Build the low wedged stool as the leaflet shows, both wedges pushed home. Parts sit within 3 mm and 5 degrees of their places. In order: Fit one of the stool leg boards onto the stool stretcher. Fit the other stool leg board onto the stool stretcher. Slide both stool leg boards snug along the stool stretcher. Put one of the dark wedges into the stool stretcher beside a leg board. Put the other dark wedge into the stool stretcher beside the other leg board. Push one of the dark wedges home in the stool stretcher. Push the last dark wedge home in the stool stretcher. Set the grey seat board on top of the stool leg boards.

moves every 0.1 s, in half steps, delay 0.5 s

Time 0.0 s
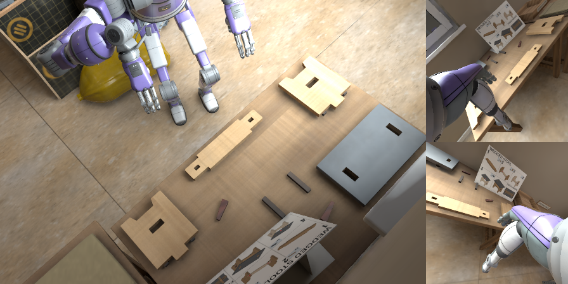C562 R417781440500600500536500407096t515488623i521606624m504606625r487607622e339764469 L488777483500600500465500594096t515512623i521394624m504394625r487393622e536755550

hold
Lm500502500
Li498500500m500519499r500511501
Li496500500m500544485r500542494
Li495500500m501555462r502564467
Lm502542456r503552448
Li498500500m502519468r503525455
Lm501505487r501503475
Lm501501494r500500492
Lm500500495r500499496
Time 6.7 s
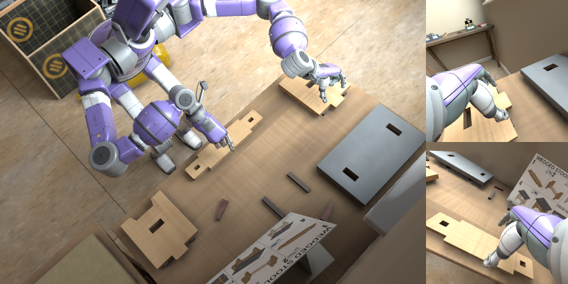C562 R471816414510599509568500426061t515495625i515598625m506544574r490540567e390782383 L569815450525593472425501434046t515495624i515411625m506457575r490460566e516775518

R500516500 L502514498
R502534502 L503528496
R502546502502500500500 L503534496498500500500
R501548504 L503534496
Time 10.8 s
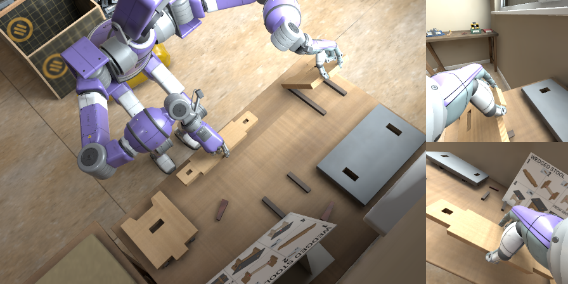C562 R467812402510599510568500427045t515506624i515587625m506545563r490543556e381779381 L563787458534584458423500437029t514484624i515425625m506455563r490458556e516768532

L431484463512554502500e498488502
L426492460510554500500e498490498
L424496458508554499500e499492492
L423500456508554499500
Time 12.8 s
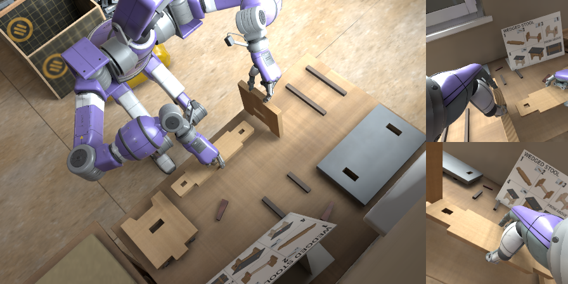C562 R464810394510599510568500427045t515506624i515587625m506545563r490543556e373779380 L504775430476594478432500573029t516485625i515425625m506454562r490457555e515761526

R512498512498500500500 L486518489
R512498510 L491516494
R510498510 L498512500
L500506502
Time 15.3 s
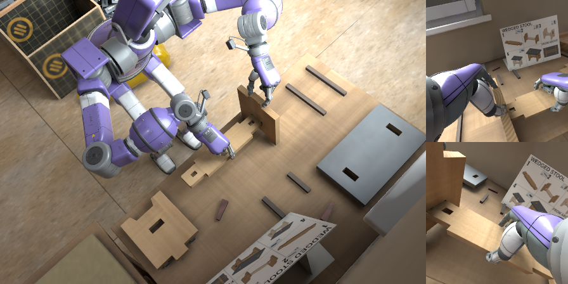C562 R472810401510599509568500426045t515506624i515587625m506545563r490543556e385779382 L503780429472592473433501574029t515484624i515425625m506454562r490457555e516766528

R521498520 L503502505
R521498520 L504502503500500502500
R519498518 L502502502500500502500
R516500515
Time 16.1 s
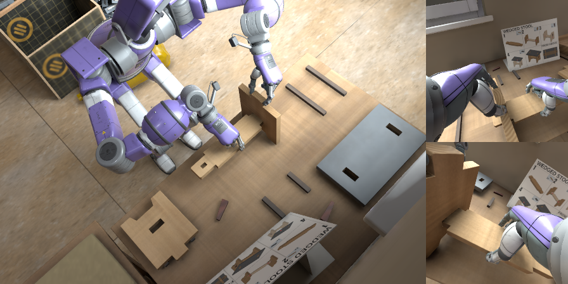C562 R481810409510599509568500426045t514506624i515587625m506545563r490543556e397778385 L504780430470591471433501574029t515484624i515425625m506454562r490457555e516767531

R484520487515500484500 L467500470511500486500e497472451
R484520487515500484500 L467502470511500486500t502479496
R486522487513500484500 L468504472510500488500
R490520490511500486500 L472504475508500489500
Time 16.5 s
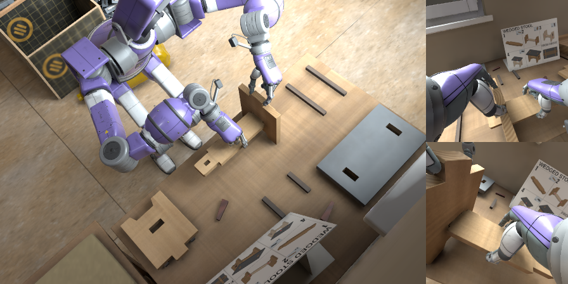C562 R482811410513599511568500426045t514506624i515587625m506545563r490543556e394780384 L502780429471592472433501574029t515484624i515425625m506454562r490457555e516766528

R491514494510500490500 L479504482505500493500
R495506495 L488502490503500494500
R498504498502500498500
R500500500t502521499
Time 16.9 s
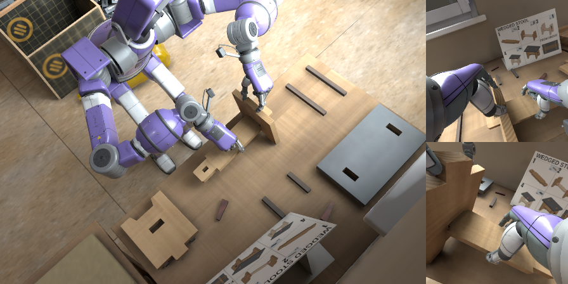C562 R480815408523595521567500426045t514506624i515587625m506545563r490543556e384786382 L496781423480596480433501574029t515484624i515425625m506454562r490457555e515761517

hold
hold
hold
hold
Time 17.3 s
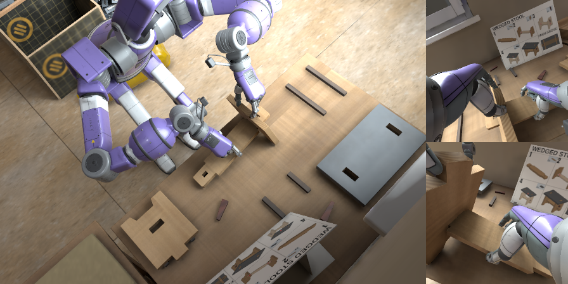C562 R478818407529592527567500426045t514506624i515587625m506545563r490543556e380789382 L493782420485597484433502574029t515484624i515425625m506454562r490457555e514759512

R500500500500500498500t501511500i501489500 L500500500502500500500t501489499i501511499
R500500500503500496500t499500500i500500501 L500500500502500498500t500501500i500501500
R498500500t500499500i500501500 L498500500503500496500i500499500
R496496499502500498500t500498500i500501500 L498500500t500501500i500499500
R495478495498506500500t500498500i500501500 L500492500t500502500i500498500
R488456486494514501500t500497500i500502500 L500484500500500502500t500503500i500498500
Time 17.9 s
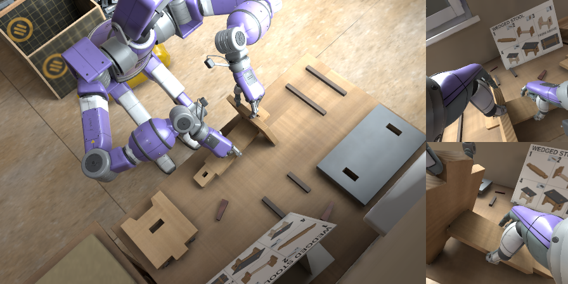C562 R478818407529592527567500426045t514505624i515587625m506545563r490543556e379789382 L493782420485598484433502574029t515484624i515425625m506454562r490457555e514759511

R476434465492530499500t500492500i500508500m500499504r500499504 L491476492504500499500t500508500i500492500m500501504r500502504
R460426440492544497500t501494500m500499506r500499505 L482478485511502496500t500512500i500487500m500501506r500503506
R450438418493554495500m500500506r500499506 L470494472514502490500t500515500i500483500r500503507
R445458401493560495500m500500506r500499505 L464514465515500486500t500513500i500485500m500500506r500501506
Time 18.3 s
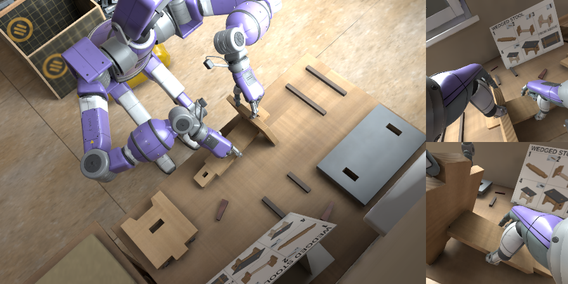C562 R478818407531591528567500426049t514503624i515589625m506545563r490543556e378789382 L492782420486598486433501574032t515486625i515423626m506454562r490457555e513758511

R442484394493562495500m500500505r500499505 L460532462513498486500m500500505r500500505e473482438
R441500388495564495500m500499504r500499504 L462542465510498488500m500501505
R445512390498560498500 L468548472508498489500
R445520388502560498500m500500501 L470554474506500489500
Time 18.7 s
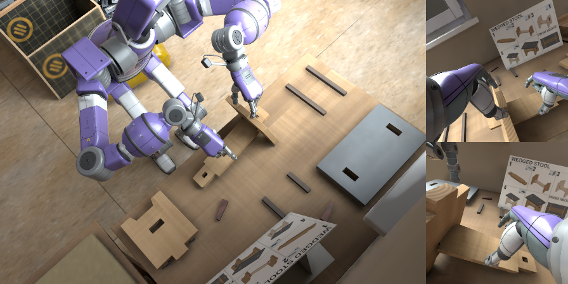C562 R472804397538591514547495412059t514496624i515597626m506544567r490542559e375782380 L490777418488599490434499575047t515496625i515412626m506456567r490459560e511754504

R447528391502558498500m500500501 L474556477503500492500m500500501
R446532393504556501500 L477558480501500496500
R448534393506554501500 L484558485
R449536391508554499500 L488556490e495518485
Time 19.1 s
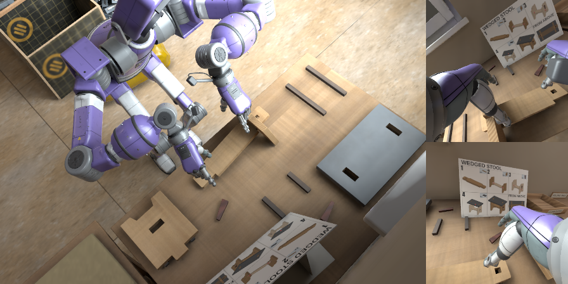C562 R460801374543590493503490401059t515496624i515597626m506544573r490541565e369781380 L483784411497600499433499574063t515506625i515400626m506456573r490460566e506753492

R450538395508550499500e506490499 L491546492e497516491
R452536406508546499500e514482499 L495536495500500500500
R459526423506536501500 L498528500
R474520451504524501500 L500518500
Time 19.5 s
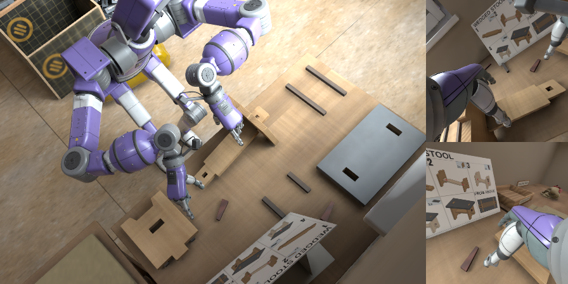C562 R449806350537590479463493407059t515496624i515597626m506543574r490541566e367783380 L478796406502600502433500574063t515506625i515400626m506457574r490460566e504758485

R488510476 L500508500
R497502493500504500500
R500500500
hold
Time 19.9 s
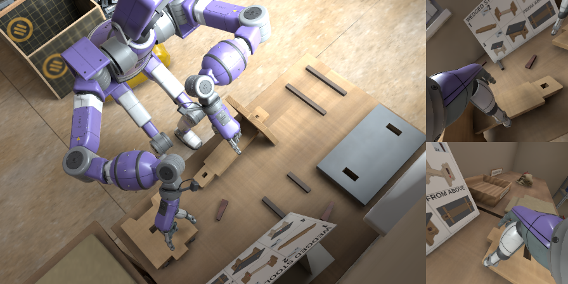C562 R439813330530592473435499424059t515496624i515597626m506543574r490541566e369781380 L476805405502600502433500574063t515506625i515400626m506456574r490460566e503760484

R500502500 L500502500
R502514498 L500516500
R507526495 L500532498500498500500
R509534496 L500542498
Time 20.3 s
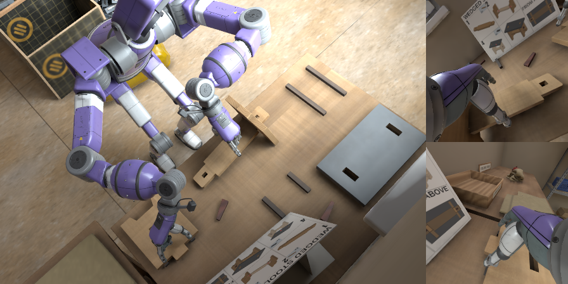C562 R435816324526592472427500432059t515496624i515597626m506543574r490541566e371781380 L476807405502600502433500574063t515506625i515400626m506456574r490460566e503762484

R509532496 L498540498
R505530495 L498536500
R503524496 L498526500
L500516500
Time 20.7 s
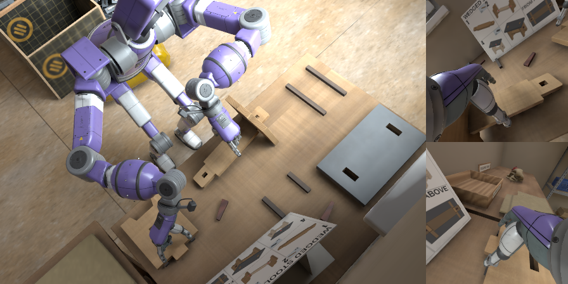C562 R436818323526592472427500432059t515496624i515597626m506543574r490541566e372783380 L476810405502600502433500574063t515506625i515400626m506456574r490460566e504764483

R500504500
hold
hold
Rt500505500i500496500 Lt500496500i500503500
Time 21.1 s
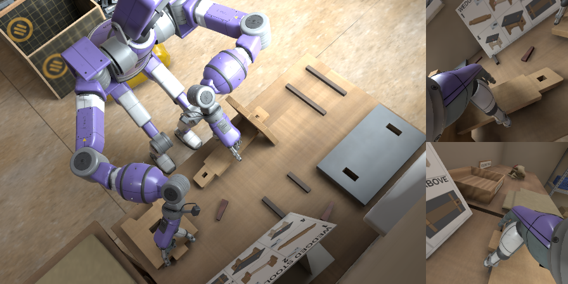C562 R437824322526592472427500432059t515496624i515597626m506543574r490541566e373785381 L476817404502600502432500573063t515506625i515400626m506456574r490460566e504767483

hold
Rt500505500i500496500 Li500503500
Rt500505500i500496500 Lt500497500i500503500
Rt500505500i500496500 Lt500496500i500504500
Rt500505500i500496500
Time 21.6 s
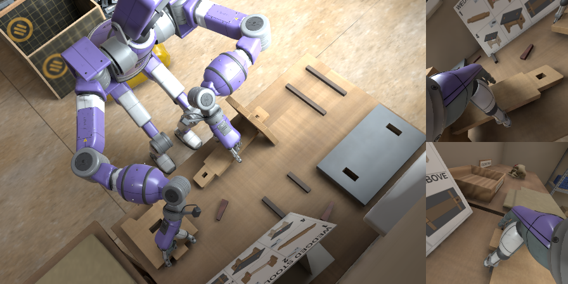C562 R437825322526592472427500432059t515496624i515597626m506543574r490541566e373785381 L476819404502600502432500573063t515506625i515400626m506456574r490460566e504768483

Rt500505500i500496500 Lt500497500i500503500
Rt500505500i500496500 Lt500497500i500503500
Rt500504500i500496500 Lt500497500i500503500
Rt500504500i500496500 Lt500497500i500503500
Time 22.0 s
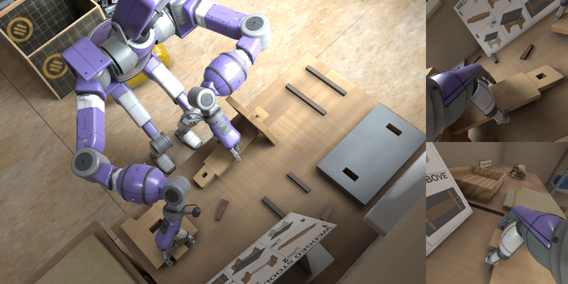C562 R437825322526592472427500432048t515504624i515590626m506543574r490541566e373785381 L476819404502600502432500573054t515501625i515406626m506456574r490460566e504768483

Rt500504500i500496500 Lt500497500i500503500
Ri500496500 Lt500497500i500503500
Rt500503500i500495500 Li500503500
Rt500503500i500495500 Lt500489500i500511500m500500497r500500498
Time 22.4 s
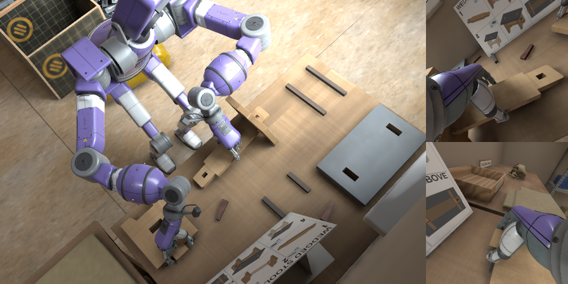C562 R437825322526592472427500432040t515510624i515586626m506543574r490541566e373785381 L476819404502600502432500573048t515497625i515410626m506456574r490460566e504768483

Rt500503500i500495500 Lt501481499i501519499r500500497
Rt500504500i500499500 Lt501480499i501519499m500500497
Rt500499500i500501500 Lt501479498i501521498m500500497r500500497
Rt501506499i501492499m500500499r500500499 Lt501479498m500500497r500500497
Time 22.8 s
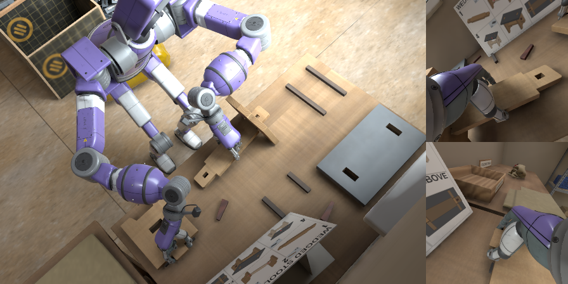C562 R437825322526592472427500432034t515513624i515581626m506543574r490541566e373785381 L476819404502600502432500573046t515496625i515411626m506456574r490460566e504768483

Rt501514498i502483497m500500497r500500497 Lm500500497
Rt501520496i502478495 Li502520499m500500497r500500497
Ri502480496m500500497r500500497
Rt501521496i502480496m500500497r500500497 Lm500500497r500499497
R498486502498498498500t502521496m500500497 L502494502498500502500
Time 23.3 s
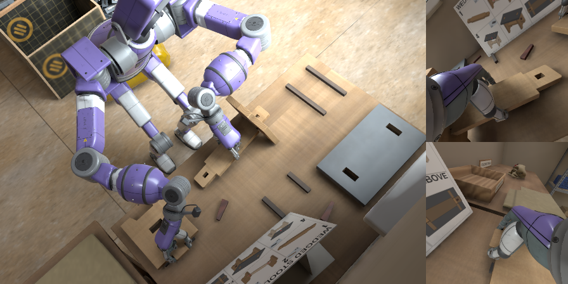C562 R437825322526592472427500432031t515515624i515579626m506543574r490541566e373785381 L476819404502600502432500573044t515494625i515413625m506456570r490460562e504768483

R493464507495498495500m500500497r500500497 L507484505493500507500m500500497r500499498e513494521
R488438512493500495500 L510476510490500512500e520494534
R485418518493500493500m500500497r500501497 L512474512487500516500e523500541
R482408519492500490500 L512474514487500516500m500499499r500498499e523502543
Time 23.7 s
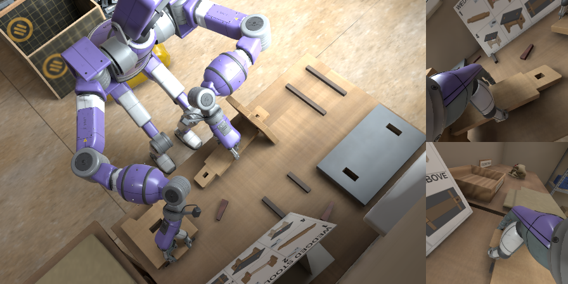C562 R437825322526592472427500432028t515517624i515576625m506543571r490541563e373785381 L476819404502600502432500573044t515494624i515413625m506456567r490460559e504768483

R480408521491498492500m500500497r500501498 L514474515487500514500
R480408523491496492500 L514476513487500514500
R477406524493494493500m500501498r500501499 L512480512487500514500
R473402528495490493500 L508486510490502510500
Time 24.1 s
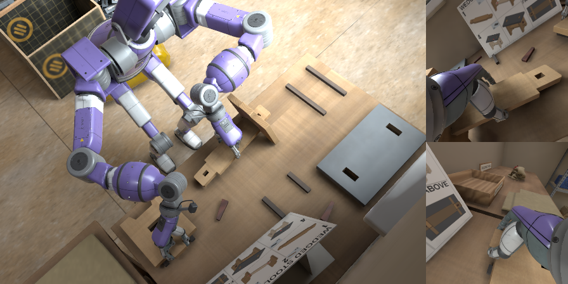C562 R436816324530590469428500431028t515517624i515576625m506543567r490541559e368782380 L477816406496600497432500573044t515494624i515413626m506456564r490458556e507768489

R474404534495484495500 L505492505
R481416537498472498500 L502498500500500502500
R497438540503460505500
R509456542506450511500
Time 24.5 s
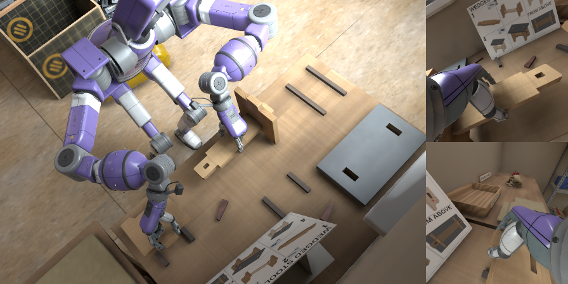C562 R432797328536586464429500430028t515517624i515576625m506544564r490542557e361776380 L479811408486598487432500573045t515494624i515413626m506455563r490457555e511769497

R516466544506446513500
R518476546504446511500
R521484551502446511500
R523492555502446511500
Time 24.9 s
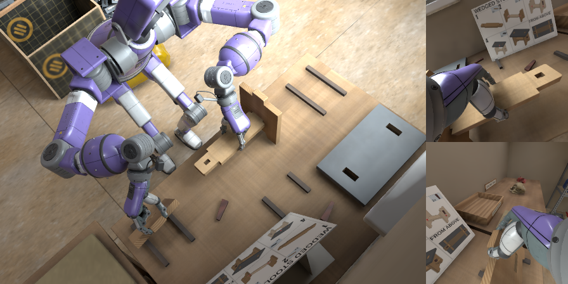C562 R427779335543584468441500419029t515517624i515576625m506544563r490543556e354770381 L480809409482597484432500574045t515494624i515413626m506455563r490457555e512770499

R526496558501444508500e487496504
R528500558501444508500e487494504
R528502558499446508500e491498503
R528502558499446508500
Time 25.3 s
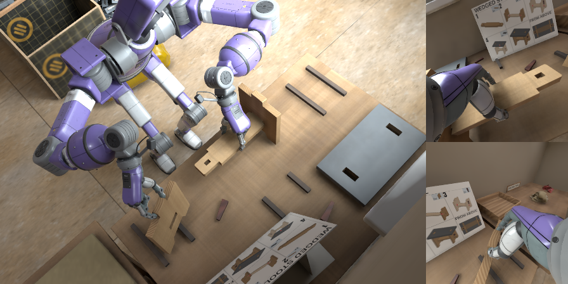C562 R431773346544589488476499403029t515517624i515576625m506544563r490543556e350769382 L480810409482597484432500574045t515494624i515413626m506455563r490457555e512770499

R528502558499446508500
R527502556499448508500
R527502552499452506500 L500498502
R523502541501460504500
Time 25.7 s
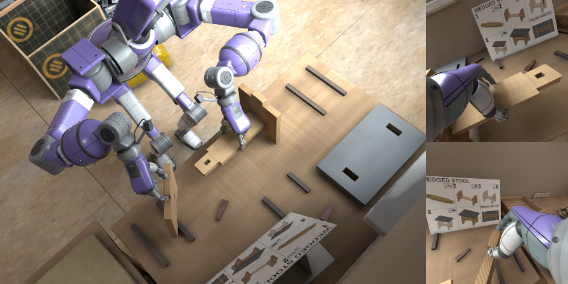C562 R436773358539592505516498401029t515517624i515576625m506544563r490543556e348768383 L480809409482597484432500574045t515494624i515413626m506455563r490457555e512769499

R519502528502470502500
R514502515500482500500
R505500505500492500500
hold
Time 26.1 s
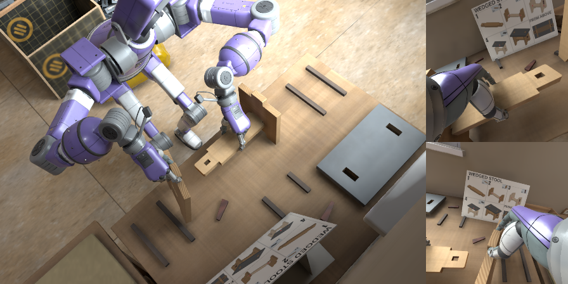C562 R442774371529594517552499415029t515517624i515576625m506544563r490543556e350769382 L480810409482597484432500574045t515494624i515413626m506455563r490457555e512769499

R500498500
hold
R505502505
R512506512
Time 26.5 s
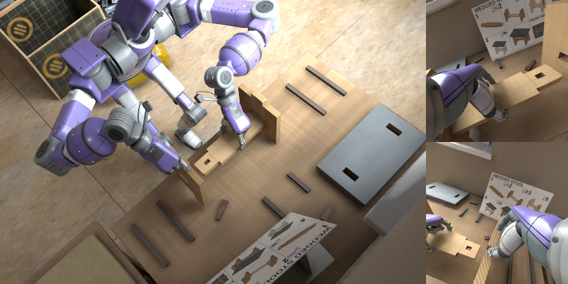C562 R445775376524594522567500426029t515517624i515576625m506544563r490543556e352769382 L480810409482597484432500574045t515494624i515413626m506455563r490457555e512769500

R519510518498498500500
R523512520
R523512520500498500500
R518512515500498500500
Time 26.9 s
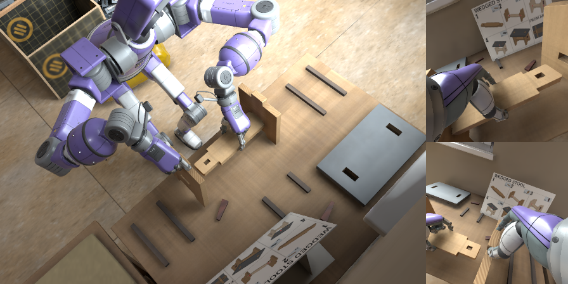C562 R445775376524594522568500426029t515517624i515576625m506544563r490543556e352769382 L480810409482597484432500574045t515494624i515413626m506455563r490457555e512769500

R510514510
R503514505
R500508502
hold
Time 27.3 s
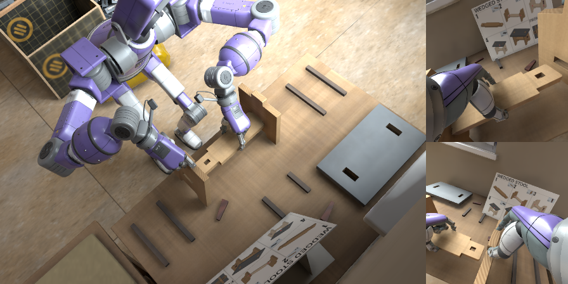C562 R449777380524595522568499427029t515517624i515576625m506544563r490543556e356770381 L480810409482597484432500574045t515494624i515413626m506455563r490457555e512769500

hold
L497500495
R498502500 L491500492500500498500
R496502497502500498500 L489500492
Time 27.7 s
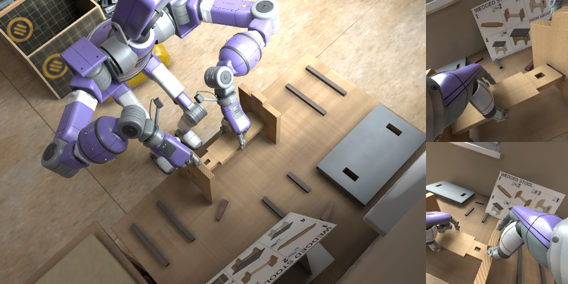C562 R451780382524595522569499428028t515517624i515576625m506544563r490543556e356771381 L480810409482597484432500574045t515494624i515413626m506455563r490457555e512769500

R493502495503500496500 L493500493
R493502495503500496500 L493500493
R493502495503500496500 L493500495
R491502494505500497500 L493498495
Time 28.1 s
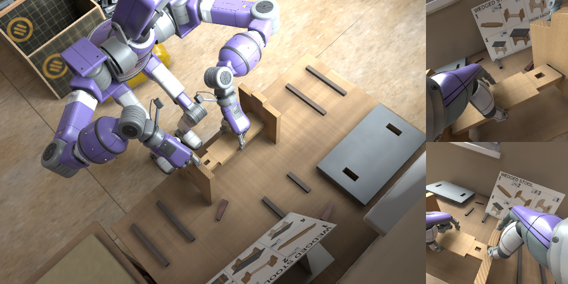C562 R451780382524595522569499428028t515517624i515576625m506544563r490543556e356771381 L479810408482597484432500574045t515494624i515413626m506455563r490457555e512769498

R491502494505500497500 L495498495
R491502492503500496500 L493498495
R493502493503500496500 L493498495
R493502495503500496500 L491498492
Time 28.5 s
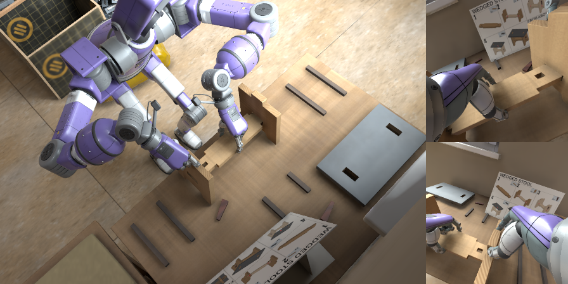C562 R450780381527593524569499428028t515517624i515576625m506544563r490543556e354772381 L478810407483597484432500574045t515494624i515413626m506455563r490457555e511770496

R493504493505500497500 L492498490
R493504493505500497500 L491498492
R493502493503500496500 L493498493
hold
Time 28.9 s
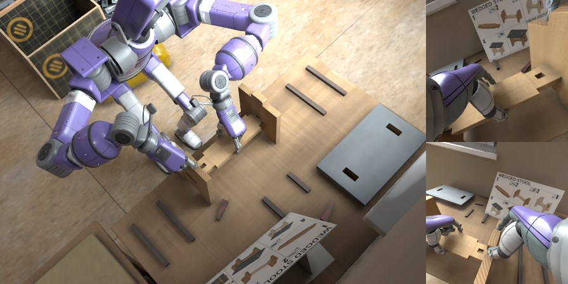C562 R449780380529592526569499428028t515517624i515576625m506544563r490543556e352773382 L476810406483597484432500574045t515494624i515413626m506455563r490457555e510769495

L498500498
Rt500520496m500501499r500501499
hold
Rt500515497i502485497 Lt500484499i501516499
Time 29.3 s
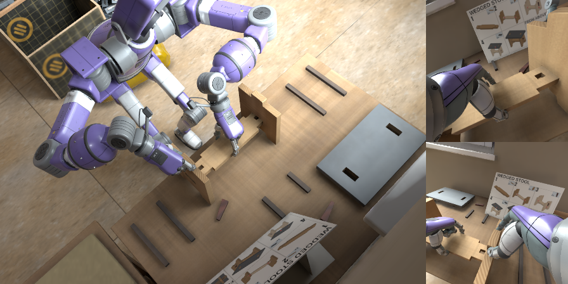C562 R447780378531591529569499428028t516517624i515576625m506544563r490543556e348774383 L474810404483597484432500574045t515494624i515413626m506455563r490457555e509769492

R500504498502500498500t500505499i501495499m500499500r500499501 L500500500500500498500t500495500i500505500
Rt501500500i500501500m500499501r500499501 L500500500503500496500t500501500i500499500
R500502500503500496500t500499500 Lt500501500i500499500
R498500500t500499500i500502500 L500496498502500498500t500502500i500498500
R491486492t500498500i500502500 L504478503t500502500i500498500
R481478482500502500500t500495500i500506500m500500502r500499501 L507454507500500502500t500506500i500495500m500500502r500501502e502472511
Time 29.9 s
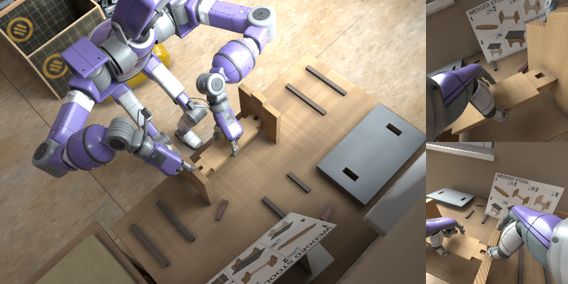C562 R447780378532590529569499428029t515516624i515576625m506545562r490544555e348774383 L474810404483597484432500574045t515494624i515413626m506455563r490457555e509770492

R468514472505504497500t500490500i500511500m500499506r500499505e463500512 L514422513497500504500t500511500i500490500m500501506r500501505e502458521
R460564464507504495500t500486500i500515500m500500506r500499505 L519400518t500512499i500488499r500501505e504454525
R461600467507504493500t499484500i500517500m500500506r500499506 L526388525498498502500m500500506r500501505e503452529
R472612475507502495500t499485499i500513499m500500505r500499505 L535392533497496504500m500500506r500501505e503454537
